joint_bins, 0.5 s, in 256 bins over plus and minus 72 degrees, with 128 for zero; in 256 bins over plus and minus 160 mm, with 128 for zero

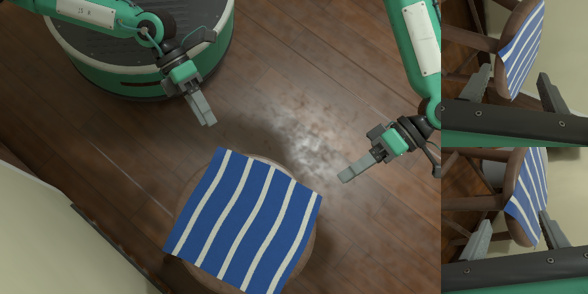R joints 17 2 -66 88 -34 -46 148, 523 178 487, 80 43 -42, 37 20 91, 65. L joints 30 42 -23 47 118 -71 -10, 665 447 495, 44 -80 -41, 19 -37 91, 65. Torso joints 396. Camera 831 188 1299, -29 2 -96, 7 100 0

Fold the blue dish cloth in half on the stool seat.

131 124 130 118 129 133 129 151 132 122 126 120 125 129 125 150 128
